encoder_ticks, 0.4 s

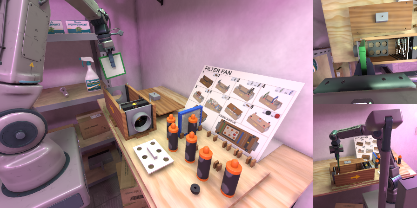R joints -18 19 37 92 -19 70 61, 426 352 285, 14 -1 -99, -4 -100 0, 9. Torso joints 591. Base. Camera 210 -458 416, 46 78 -42, 85 -53 -4
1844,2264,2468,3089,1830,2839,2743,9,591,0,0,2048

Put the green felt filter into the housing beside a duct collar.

1841,2284,2455,3158,1816,2752,2765,6,591,0,0,2048
